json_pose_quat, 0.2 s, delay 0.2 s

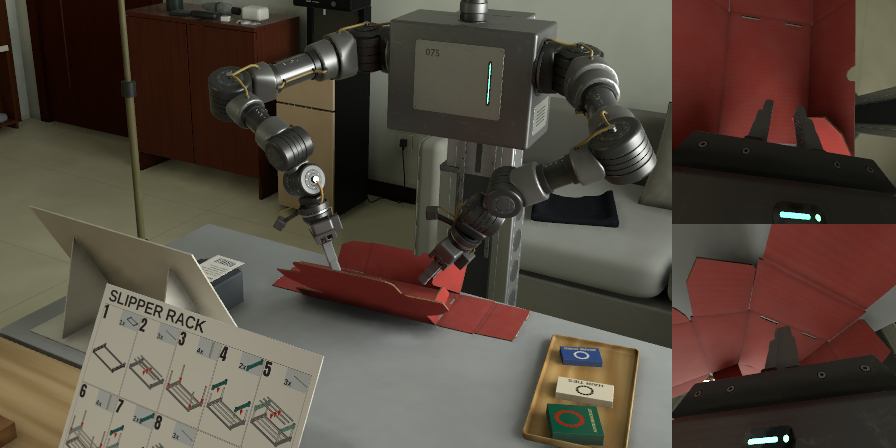R 460 -145 815, -2 36 -93, -78 -59 -21, 0. L 412 62 823, -6 -57 -82, -99 10 1, 30. Base. Camera 2063 701 1684, -82 -43 -39, -47 88 1
{"right": {"position": [0.460, -0.145, 0.815], "rotation": [0.162, -0.886, 0.425, 0.087], "gripper": 0.000}, "left": {"position": [0.412, 0.062, 0.823], "rotation": [0.225, 0.639, -0.708, 0.199], "gripper": 0.030}, "base": [0.000, 0.000, 0.000]}

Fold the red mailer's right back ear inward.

{"right": {"position": [0.501, -0.225, 0.820], "rotation": [0.255, -0.673, 0.662, 0.210]}, "left": {"position": [0.449, 0.029, 0.805], "rotation": [0.152, 0.687, -0.694, 0.150], "gripper": 0.063}}
